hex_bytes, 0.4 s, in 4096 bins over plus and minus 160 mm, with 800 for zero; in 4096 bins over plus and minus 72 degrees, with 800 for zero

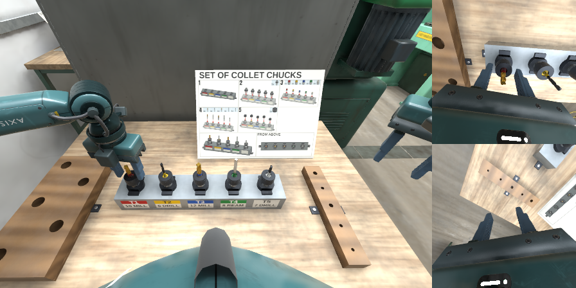R 356 273 229, 0 100 0, -72 0 70, 50. L -222 380 286, 0 100 -1, 99 0 -15, 48. Base. Head 0 44. Camera 501, 0 69 72, 100 0 0

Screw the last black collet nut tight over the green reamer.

8008008008008008008A974F6C24477FC7FF80389F800800800800800
